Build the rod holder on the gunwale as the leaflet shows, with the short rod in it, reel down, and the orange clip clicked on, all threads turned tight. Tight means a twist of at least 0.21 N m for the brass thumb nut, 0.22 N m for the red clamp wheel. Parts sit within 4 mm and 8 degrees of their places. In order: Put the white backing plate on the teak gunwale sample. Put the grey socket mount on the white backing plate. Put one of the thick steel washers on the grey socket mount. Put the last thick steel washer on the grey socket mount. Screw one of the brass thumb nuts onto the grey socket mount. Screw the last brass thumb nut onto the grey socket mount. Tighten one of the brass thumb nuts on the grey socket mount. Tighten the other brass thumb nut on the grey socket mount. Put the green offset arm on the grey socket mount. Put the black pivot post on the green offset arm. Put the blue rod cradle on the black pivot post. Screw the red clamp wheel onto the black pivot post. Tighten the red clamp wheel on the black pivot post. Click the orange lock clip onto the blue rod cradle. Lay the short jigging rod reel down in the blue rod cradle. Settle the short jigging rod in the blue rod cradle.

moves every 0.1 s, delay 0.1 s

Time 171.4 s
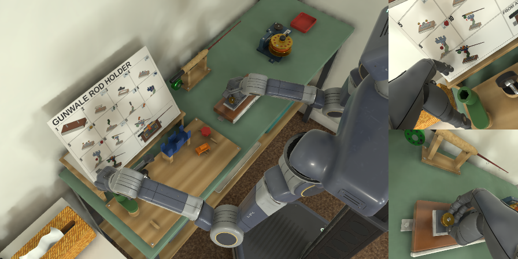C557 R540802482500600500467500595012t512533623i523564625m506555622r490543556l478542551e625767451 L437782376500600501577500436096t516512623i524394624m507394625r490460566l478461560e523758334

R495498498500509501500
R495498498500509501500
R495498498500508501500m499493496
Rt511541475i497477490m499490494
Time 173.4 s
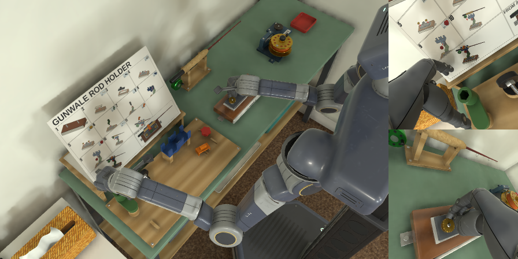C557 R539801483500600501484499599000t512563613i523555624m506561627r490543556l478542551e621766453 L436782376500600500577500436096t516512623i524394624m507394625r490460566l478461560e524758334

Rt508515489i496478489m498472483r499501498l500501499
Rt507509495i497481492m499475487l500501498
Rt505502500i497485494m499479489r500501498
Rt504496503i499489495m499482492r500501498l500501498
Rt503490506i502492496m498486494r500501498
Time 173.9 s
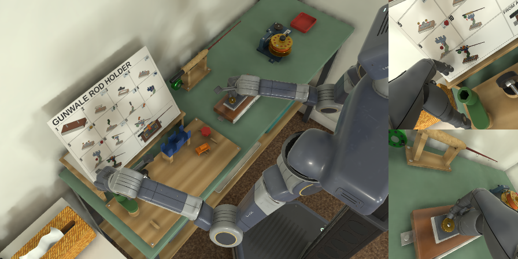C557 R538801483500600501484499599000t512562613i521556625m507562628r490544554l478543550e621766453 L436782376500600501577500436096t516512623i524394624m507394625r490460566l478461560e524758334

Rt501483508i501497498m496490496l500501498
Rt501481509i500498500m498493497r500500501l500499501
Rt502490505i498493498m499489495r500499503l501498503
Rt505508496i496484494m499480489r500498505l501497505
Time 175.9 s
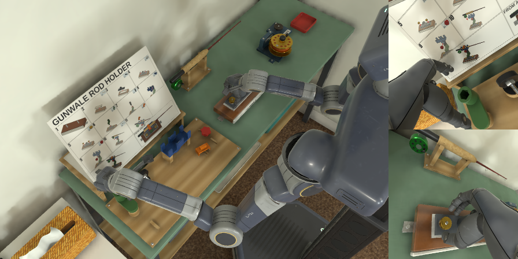C557 R539796481500600501454500589042t515518624i524576625m507575625r490541566l478539559e628767451 L436782376500600501577500436096t516512623i524394624m507394625r490460566l478461560e524758334

R501499500500482501500
R501500499499482501500e510501499
R501500500500482500500
R502499501500482500500
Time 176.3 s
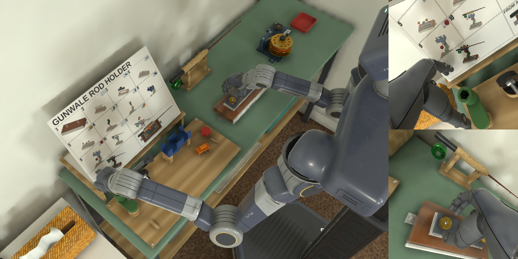C557 R539796481500600500434500575042t515518624i524576625m507575625r490541566l478540559e631768450 L436782376500600501577500436096t516512623i524394624m507394625r490460566l478461560e523758334

R502499500500482500500
R501500499500482500500
R501500499500482500500
R501500500500483500500
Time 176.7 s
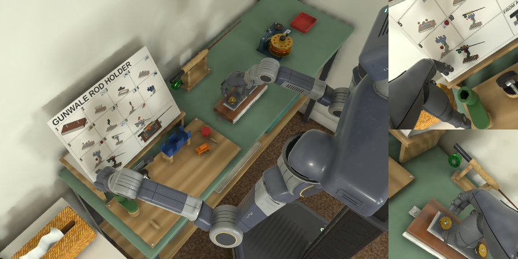C557 R539796481500600500415500553042t515518624i524576625m507575625r490541566l478540559e634768450 L436782376500600501577500436096t516512623i524394624m507394625r490460566l478461560e523758334

R501501500500484500500
R502501500500485500500
R502500500500490500500
R501500500
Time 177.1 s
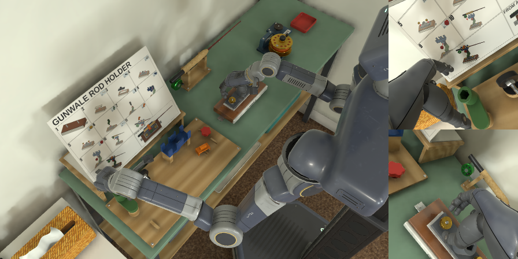C557 R539797481500600500405500531042t515518624i524576625m507575625r490541566l478540559e636767453 L436782376500600501577500436096t516512623i524394624m507394625r490460566l478461560e523758334

hold
hold
hold
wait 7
R501504500499500501500t500502500i500498501m500498500
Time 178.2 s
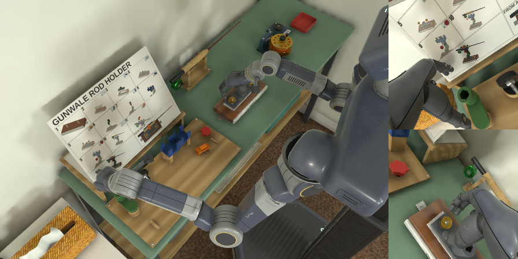C557 R539797481500600500404500528042t515518624i524576625m507575625r490541566l478540559e636766454 L436782376500600501577500436096t516512623i524394624m507394625r490460566l478461560e523758334

R501508499t501504499i499499500m500498499
R501509499t501513498i499495499m500493498r500500498l501500499
R501508500t500503500i500498500m500498500r500499500l501500500
R501505500t500508499i500495499m500496499r500500498l501500499e501499502
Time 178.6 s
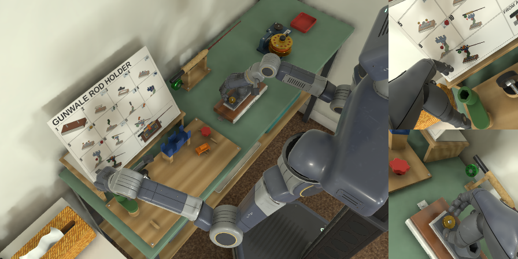C557 R539801481500600499404500528030t516526623i523572625m507570624r490540565l479540559e636767452 L436782376500600501577500436096t516512623i524394624m507394625r490460566l478461560e523758334

R501502500t499493501i500501501m500503501r500500501l500499501e501499503
Rt500494501e500499501
Rt500493501l500500501
Rt500498500
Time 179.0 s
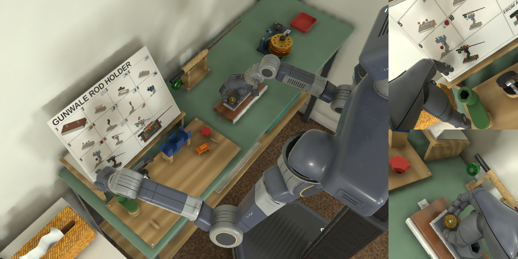C557 R539801481500600499404500528036t515521624i523573626m507572625r490540566l479539559e637767452 L436782376500600501577500436096t516512623i524394624m507394625r490460566l478461560e523758334

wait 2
Rt500502500i500498500m500499500
Rt500510500i500489500m500490500
Rt500511500i500487500m500488500
Rt500511500i500494500m500489500
Rt500501500i500497500m500499500
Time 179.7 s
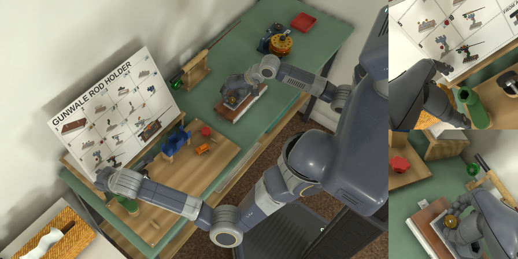C557 R539801481500600499404500528023t515527624i524565626m507565625r490540566l479539559e636767452 L436782376500600501577500436096t516512623i524394624m507394625r490460566l478461560e524758334

Rt501516495i499490496m499493496r500500498l500500499
Rt503530488i498483494m499486493r500500497l500500497
Rt504538483i497479492m499482491
Rr500500497l501500497
Rt504537483i496479492m499482492r500500497l501501498
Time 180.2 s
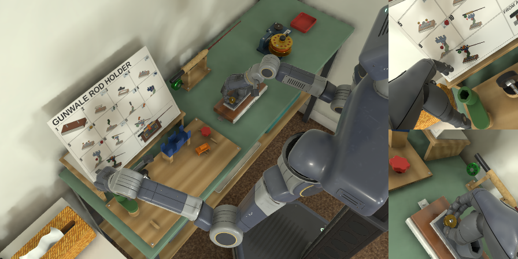C557 R539801481500600499404500528019t516529624i525563626m506563625r490540563l479539557e637767452 L436782376500600501577500436096t516512623i524394624m507394625r490460566l478461560e524758334

Rt503537483l501501498
R501499499500504500500r500500497l500500498
R501500499500510500500
R501500500500512500500t503534484i495480492m499484492r499500497l500500498
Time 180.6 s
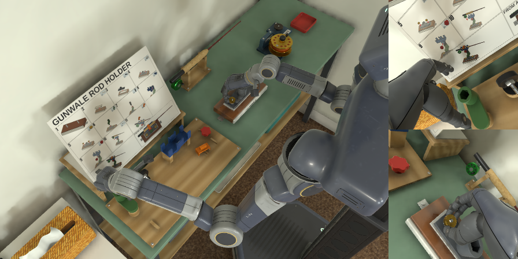C557 R539801481500600499405500533018t515529624i525563626m506562625r491540560l479540554e636767450 L436782376500600501577500436096t516512623i524394624m507394625r490460566l478461560e524758334

R501499500500512500500t504533486i496481493m499484493l500501498
R501499500500508500500t505532486m500485493r500501498
Ri497482493l500501499
Rt507531487r500501499l500501499
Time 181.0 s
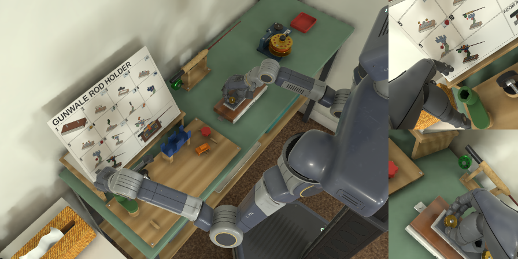C557 R538801481500600499411500545018t512529624i525561625m505563625r490540558l479541552e635768448 L436782376500600501577500436096t516512623i524394624m507394625r490460566l478461560e524758334

Rt507531488i495484494r499501499
Rt507530488m499486494
Rr500501499
Rr500502499
Rt508531488
Rt516529488
Rt517529488
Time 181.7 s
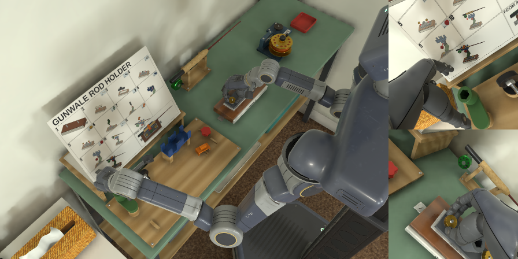C557 R538801481500600499411500545018t513529624i523562626m505563625r490543556l478542551e635768448 L436782376500600501577500436096t516512623i524394624m507394625r490460566l478461560e524758334

hold
Rt510528489m500487494
Rt502510496i499487495m501489495
Rt505503497i499487494m500490495
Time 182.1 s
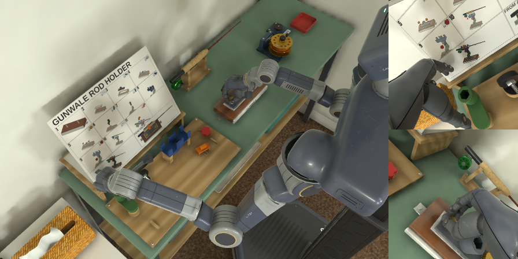C557 R537801481499600500411500545000t531553615i522558625m505559624r490543556l478542551e635768449 L436783376500600501577500436096t516512623i524394624m507394625r490460566l478461560e524758334

Rt500505497m500491496
Rt496507497
R505499499t494505498i497488495m500492496
Ri497487495m500491496
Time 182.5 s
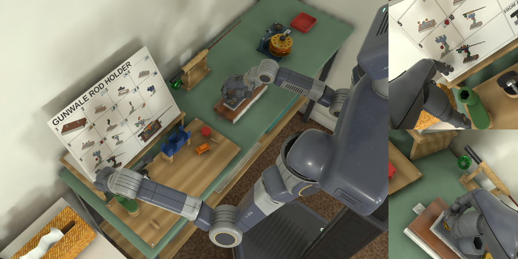C557 R537801481499600500411500545000t533555613i524558624m506559624r490543556l478542551e635768449 L436782376500600501577500436096t516512623i524394624m507394625r490460566l478461560e524758334

hold
Ri498489496
Rm499492496
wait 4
Rm500492496
Ri498488495
R505498499t498501500i499494498m500496498
R505495499t500499500i500499500m499500500
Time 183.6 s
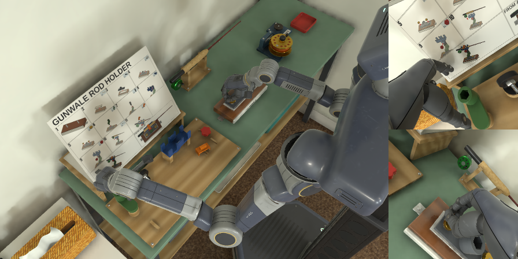C557 R538801481499600499411500545000t531556613i523559625m506560625r490543556l478542551e635768449 L436782376500600501577500436096t516512623i524394624m507394625r490460566l478461560e524758334

R505492499i500501500m500501500
R504490500500499500500t500497500i500502499m500501499
R503492500500496500500t500496501i499501499m500502499
R501496500500493500500t496486506i500507500m500507500r500499502l500499501
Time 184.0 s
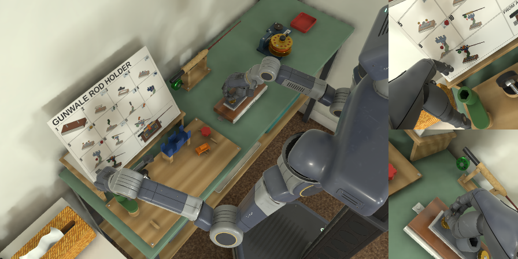C557 R539798481500600500410500544000t531554613i523562625m506562625r490543556l478542551e635768449 L437782376500600501577500436096t516512623i524394624m507394625r490460566l478461560e524758334

R500499500500492500500t491474509i500512500m500512500r500496503l500499503
R501500500500491500500t488473509m501510501r500499505l500499503
R501499499500492500500t489479505i500507500r500499503l501498506
R501499499500494501500t493488503r500501505l500500503e502497508
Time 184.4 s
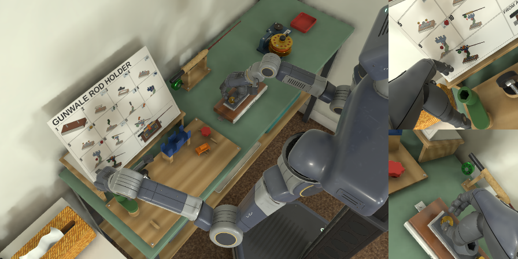C557 R539798481500600500405500531033t520526623i523574625m506574625r490541560l478540555e636767452 L436782376500600501577500436096t516512623i524394624m507394625r490460566l478461560e524758334

R502500500500496501500t496493501m500501500l500501503
Rr500501503l500500502
R501499499t498498500r500500502l501500501
Rl501500501
Rl501500501
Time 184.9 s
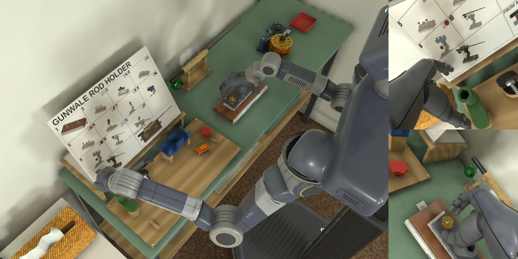C557 R539798481499600500404499528041t516519624i523575625m506575625r490541565l478540558e636766454 L436782376500600501577500436096t516512623i524394624m507394625r490460566l478461560e524758334

Rr500499501
Rl500499501
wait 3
R501504500500500499500t500501500i500501500
R501508501t500507499i500498500m500497499l500500499
R501508501501499499500t500502500m500498500l501500500
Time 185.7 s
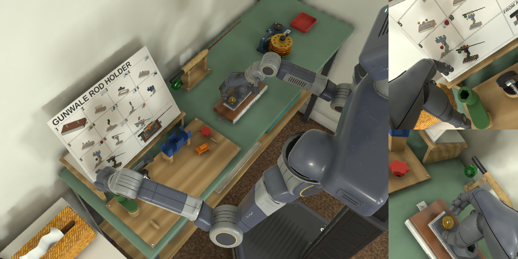C557 R539799481500600499404500528042t515518624i523575625m506575625r490540566l478539560e636766454 L436782376500600501577500436096t516512623i524394624m507394625r490460566l478461560e524758334

R501506500t500507499i500497500m500496499l501500499
R501503499t500498500i500499500m500500501l501500500
hold
Rl500500501
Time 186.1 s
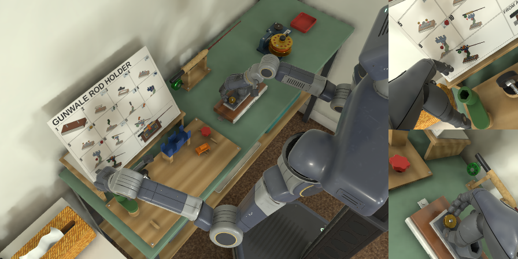C557 R539801481501600500404501527035t515523624i523573625m506572625r490540566l479539559e636767453 L436782376500600501577500436096t516512623i524394624m507394625r490460566l478461560e524758334

hold
hold
Rm500498499
Rt500508500i500492500m500490499
Rt500511500i500489500m500487499
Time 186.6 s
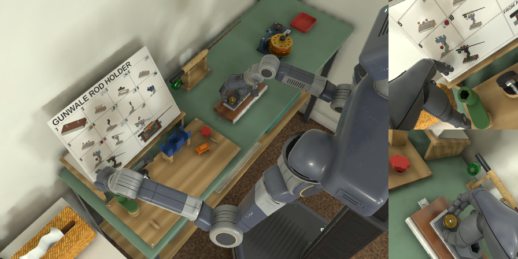C557 R539801481501600500404501527034t515522624i523571625m506570625r490540566l479539560e636767453 L436782376500600501577500436096t516512623i524394624m507394625r490460566l478461560e524758334

Rt500511500i500489500m500489500
Rt500503500i500496500m500501500
Rt501509498i499497499m500496498l500500499
Rt503525491i498489496m499488494r500500497l500500497
Rt504536483i497482493m499482491
